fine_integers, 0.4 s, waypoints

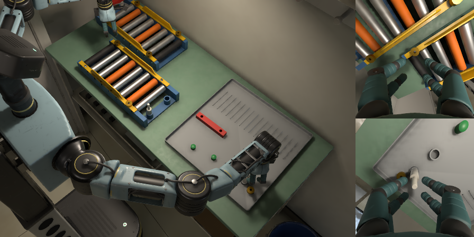R 529 -490 77, 0 0 -100, 62 78 0, 27, tips 19 -22 131, 19 21 130, -19 21 131, -19 -21 131. L 562 354 155, 0 1 -100, -53 -85 0, 34, tips 19 25 131, 19 -25 131, -19 -24 131, -19 24 131. Base. Camera -17 -666 1264, 37 38 -85, 72 -69 0
52901,-48955,7733,-10360,-29623,-52,2670,1855,-2153,13081,1857,2137,13048,-1857,2095,13081,-1857,-2085,13083,56161,35403,15483,-30165,8601,19,3403,1888,2516,13104,1857,-2506,13121,-1857,-2445,13072,-1857,2446,13085,0,0,0

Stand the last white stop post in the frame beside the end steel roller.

52902,-48896,6182,-10368,-29645,-56,1512,1855,-1478,13082,1857,1497,13048,-1857,1464,13082,-1857,-1454,13085,56158,35392,15519,-30168,8601,25,3374,1910,2527,13148,1857,-2469,13114,-1857,-2465,13071,-1857,2465,13083,-4,4,0
